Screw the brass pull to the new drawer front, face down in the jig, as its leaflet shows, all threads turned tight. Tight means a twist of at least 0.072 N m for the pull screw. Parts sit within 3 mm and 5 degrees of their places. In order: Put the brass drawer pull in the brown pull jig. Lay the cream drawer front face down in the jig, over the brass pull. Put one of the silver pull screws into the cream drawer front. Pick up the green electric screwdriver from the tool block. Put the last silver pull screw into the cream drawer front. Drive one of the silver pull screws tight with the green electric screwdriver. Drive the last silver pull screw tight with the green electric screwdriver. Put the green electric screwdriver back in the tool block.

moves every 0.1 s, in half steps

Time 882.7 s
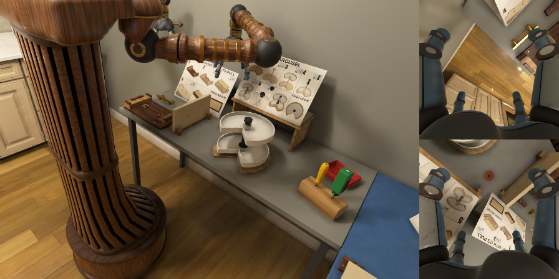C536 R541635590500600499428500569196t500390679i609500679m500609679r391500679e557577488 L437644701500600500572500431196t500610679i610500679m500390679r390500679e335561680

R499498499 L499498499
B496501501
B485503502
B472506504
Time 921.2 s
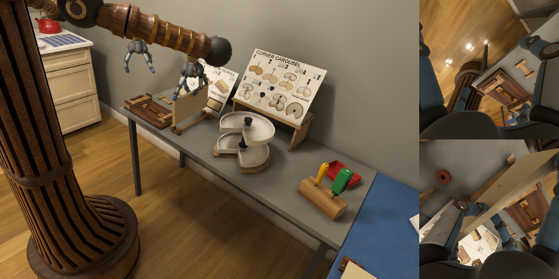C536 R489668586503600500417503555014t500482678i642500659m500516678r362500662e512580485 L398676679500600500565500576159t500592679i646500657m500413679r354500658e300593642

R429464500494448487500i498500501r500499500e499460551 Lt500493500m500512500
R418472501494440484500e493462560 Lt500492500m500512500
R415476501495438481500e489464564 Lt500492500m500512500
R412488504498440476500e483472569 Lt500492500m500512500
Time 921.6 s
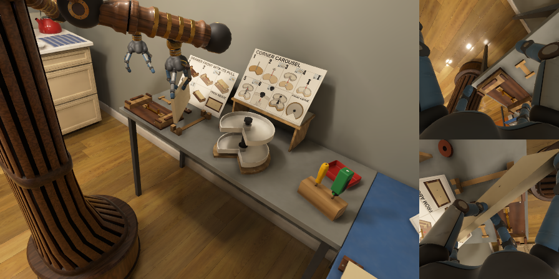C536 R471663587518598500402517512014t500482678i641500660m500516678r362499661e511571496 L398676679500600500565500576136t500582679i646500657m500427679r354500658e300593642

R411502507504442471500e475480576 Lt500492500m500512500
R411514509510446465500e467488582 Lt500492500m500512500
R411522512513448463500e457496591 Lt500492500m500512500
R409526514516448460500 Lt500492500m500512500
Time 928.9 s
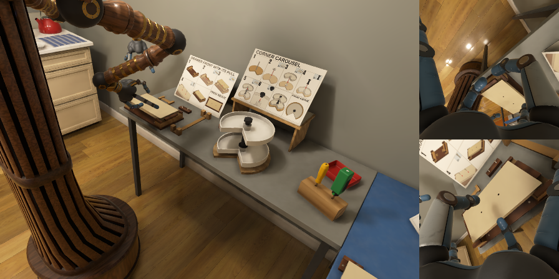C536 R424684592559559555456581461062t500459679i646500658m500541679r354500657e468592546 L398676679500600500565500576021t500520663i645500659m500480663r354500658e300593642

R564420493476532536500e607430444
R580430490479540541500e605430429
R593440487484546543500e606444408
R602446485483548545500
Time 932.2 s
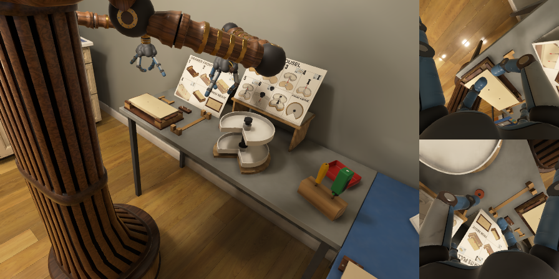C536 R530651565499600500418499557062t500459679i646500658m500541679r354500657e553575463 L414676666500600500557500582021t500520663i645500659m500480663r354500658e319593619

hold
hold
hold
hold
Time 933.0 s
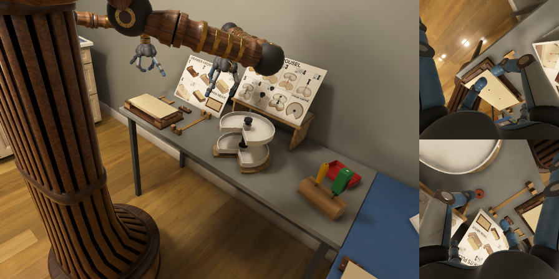C536 R529651565500600500418500557103t500438685i636500666m500560684r364500665e553575463 L414676666500600500557500582021t500520663i645500659m500480663r354500658e320593620

Rt500456495i474500513m500548495r526500514
Rt500475494m500529494
Rt500488496i491500503
hold
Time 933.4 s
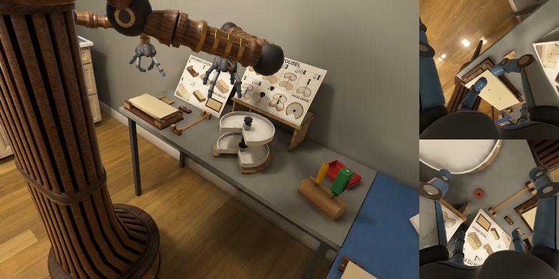C536 R529651565500600500418500557196t500392679i611500678m500608680r389500679e553575463 L413676666500600500557500582021t500520663i645500659m500480663r354500658e320593620

hold
Rt500502500i499500500m500500499r501500500 L501498497
Rt500513500i493500500m500494499r507500500 L512504489
Rt500513500i488500500m500489500r512500500 L530510480500502500500
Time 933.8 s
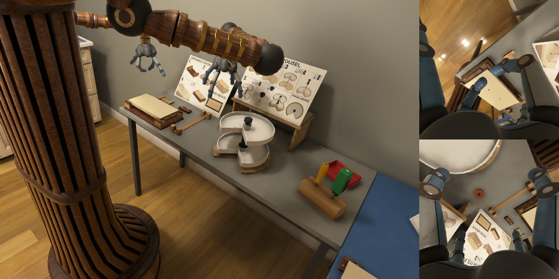C536 R529651565500600500418500557195t500393679i608500679m500608679r392500679e553575463 L414676665500600500557500582021t500520663i645500659m500480663r354500658e320593620

Rt500511500i488500500m500488500r511500500 L557520466500504500500
Rt500507500i489500500m500488500r511500500 L578528455500506500500
Rt500505500i488500500m500489500r511500500 L591532446501508502500
Rt500504500i488500500m500489500r511500500 L596532442503508501500e586514502
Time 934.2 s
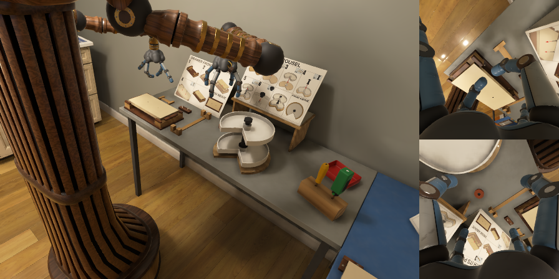C536 R529651565500600500418500557167t500406679i593500679m500592679r407500679e553575463 L430682656500600499561501579021t500520663i645500659m500480663r354500658e333597620

Rt500505500i488500500m500488500r511500500 L598534441502506499500e589514500
Rt500507500i488500500m500489500r511500500 L594534443502506499500e592516493
Rt500508500i488500500m500489500r511500500 L587536446500506500500e589518488
Rt500509500i488500500m500488500r511500500 L580538451499504498500e584518484
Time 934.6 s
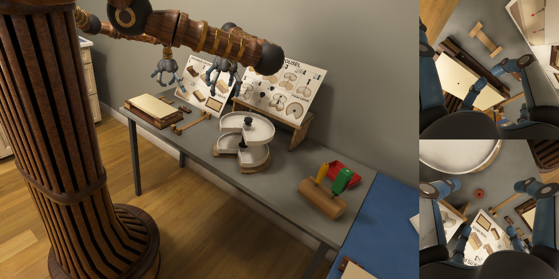C536 R529651565500600500418500557146t500413679i578500679m500579679r420500679e553575463 L452690644499600500564501577021t500520663i645500659m500480663r354500658e352600619

Rt500509500i488500500m500488500r511500500 L569542458501504497500
Rt500509500i488500500m500488500r511500500 L556542465
Rt500509500i488500500m500488500r512500500 L550546466
Rt500509500i488500500m500488500r512500500 L548546470
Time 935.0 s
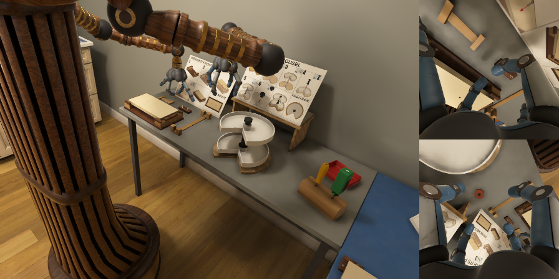C536 R530651565500600500418500557121t500424679i564500679m500565679r433500679e553575463 L466701636499600499566501575021t500520663i645500659m500480663r354500658e367604615

Rt500510500i488500500m500488500r512500500 L544542473
Rt500512500i488500500m500488500r513500500 L541540475
Rt500512500i488500500m500488500r513500500 L531530481
Rt500512500i488500500m500488500r513500500 L515518487
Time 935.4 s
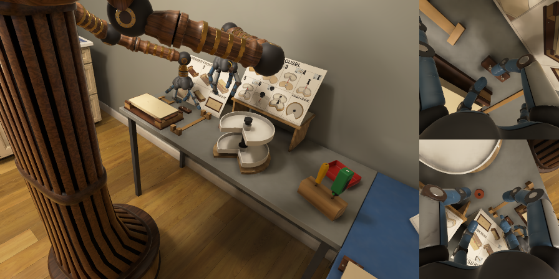C536 R530651565500600500418500557094t500438679i550500679m500551679r448500679e553575463 L475710630499600499566501575021t500520663i645500659m500480663r354500658e378608609

Rt500512500i495500500m500493500r512500500 L504506495
Rt500512500i494500500m500494500r506500500
Rt500513500m500496500r504500500 L497498499
Rt500502499i494500498m500495498r506500498
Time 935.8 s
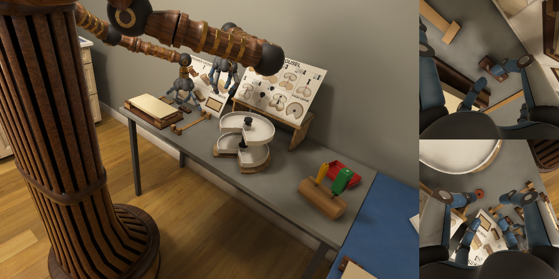C536 R529651565500600500417500557070t500453679i542500679m500543679r458500679e553575463 L476711630500600500566500575021t500520663i645500659m500480663r354500658e379608609

Rt500508497i485500495m500484495r516500495
Rt500504500i499500500m500499500r501500500
R496498501t500509498i493500498m500493498r507500497 L496498501
R493496500t500497502i507500503m500507503r492500503 L494498502
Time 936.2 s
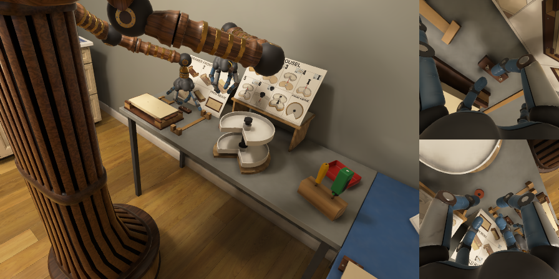C536 R530651565500600500418499557056t500460678i535500677m500536677r465500677e553575463 L476711630500600500566500575021t500520663i645500659m500480663r354500658e378608609

Rt500499501 L494498502
Rm500506502r493500502
R497498499
hold
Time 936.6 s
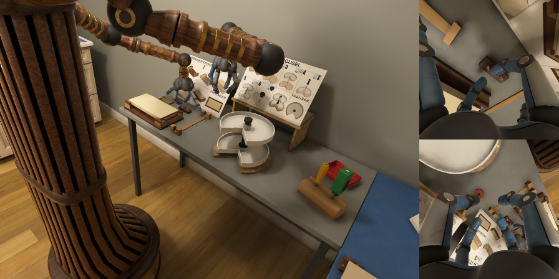C536 R529650565500600500418500557062t500459679i540500679m500540679r460500679e553575463 L476711630500600500566500575021t500520663i645500659m500480663r354500658e378608609

Ri501500500 L497500499
L497504499
L494510499
L494516499
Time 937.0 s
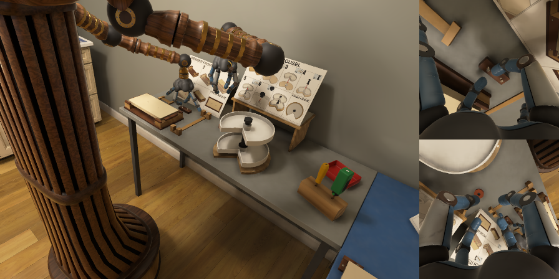C536 R529650565500600500418499557062t500459679i541500679m500541679r459500679e553575463 L476713630500600500566500575021t500520663i645500659m500480663r354500658e378609608

L496520501500498500500
L496522501
L496522501e516502492
L496516498
